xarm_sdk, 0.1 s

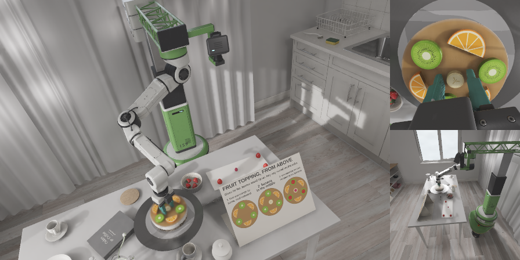R 800 -281 134, -1 0 -100, 50 -87 -1, 40. Base. Camera 1663 -257 1199, -78 17 -60, 32 93 -16
arm.set_servo_cartesian([799.8, -281.3, 133.9, -179.7, 0.4, 29.9])
arm.set_gripper_position(357)
base.move(0.0, 0.0, 0.0)

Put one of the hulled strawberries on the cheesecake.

arm.set_servo_cartesian([799.8, -281.5, 134.1, -179.7, 0.4, 29.8])
base.move(-0.1, -0.1, 0.0)
